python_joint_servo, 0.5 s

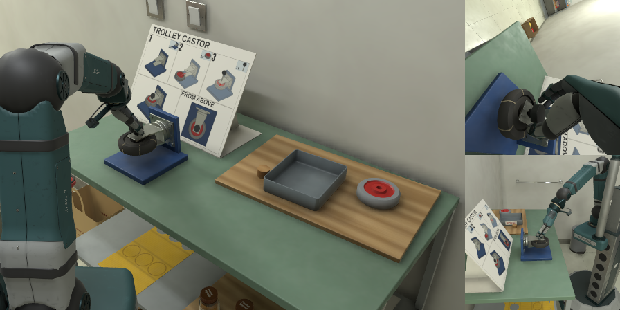R joints -91 11 106 17 -44, 66 577 981, 42 28 -86, -56 83 0, 45, tips 15 17 125, 22 77 125, 4 77 125. Torso joints 487. Base. Camera 357 -485 1550, -3 85 -52, 100 4 1
arm.servo_j([-1.581, 0.184, 1.858, 0.292, -0.769])
arm.gripper.move(0.045)
arm.move_thumb(0.015, 0.017, 0.125)
arm.move_index(0.022, 0.077, 0.125)
arm.move_middle(0.004, 0.077, 0.125)
torso.move(0.487)
base.move(0.000, 0.000, 0.000)

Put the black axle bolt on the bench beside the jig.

arm.servo_j([-1.581, 0.184, 1.858, 0.292, -0.768])
arm.gripper.move(0.032)
arm.move_thumb(0.015, 0.021, 0.124)
arm.move_index(0.022, 0.069, 0.125)
arm.move_middle(0.004, 0.067, 0.125)
